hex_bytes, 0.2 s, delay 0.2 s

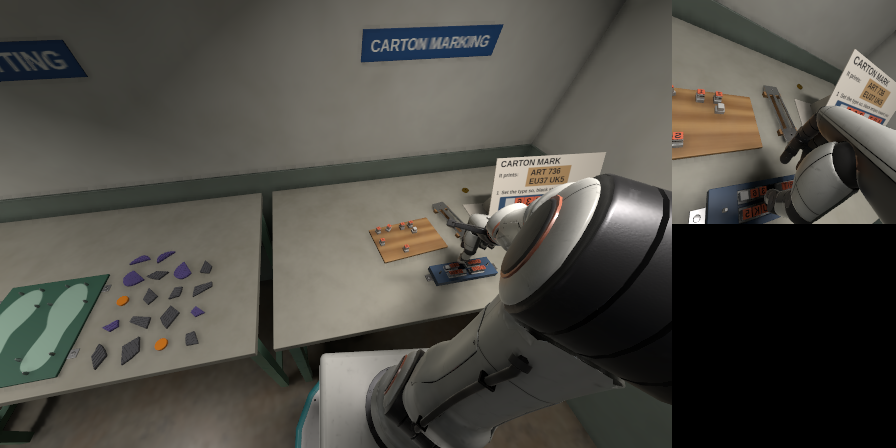R 416 629 455, 0 100 -1, 44 0 90, 27, tips 21 33 177, 21 100 178, 9 62 105, -14 57 93, -30 56 84. Base. Camera 729, 0 74 67, 100 0 0

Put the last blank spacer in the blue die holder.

8798337FD80A8018A2CD7800800800800800800800800800800800800800800800800800800
